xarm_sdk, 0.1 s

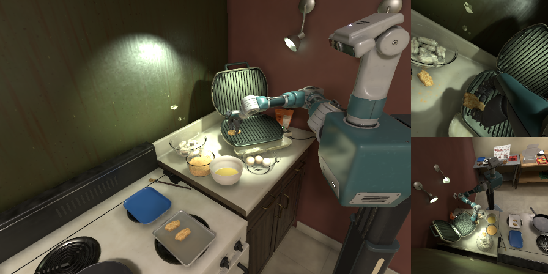R 375 -501 154, 4 -9 -99, 47 -88 10, 20, tips 15 29 125, 24 64 126, 6 64 125, -10 42 59, -22 40 54. Base. Camera 394 557 714, 11 -87 -49, -99 -9 -7
arm.set_servo_cartesian([375.2, -500.5, 154.2, 174.0, 0.4, 28.3])
arm.set_gripper_position(179)
arm.move_thumb(15.1, 28.7, 124.7)
arm.move_index(23.7, 64.1, 126.1)
arm.move_middle(5.9, 63.7, 125.5)
arm.move_ring(-10.1, 42.0, 58.7)
arm.move_little(-21.7, 40.5, 53.6)
base.move(0.0, 0.0, 0.0)

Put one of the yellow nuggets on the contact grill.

arm.set_servo_cartesian([359.7, -556.5, 154.6, 173.0, 0.5, 25.3])
arm.set_gripper_position(50)
arm.move_thumb(15.1, 32.7, 123.7)
arm.move_index(23.1, 60.8, 124.5)
arm.move_middle(5.9, 61.7, 124.5)
arm.move_ring(-10.1, 41.0, 61.7)
arm.move_little(-21.5, 40.5, 55.1)
base.move(0.0, -0.1, 0.0)
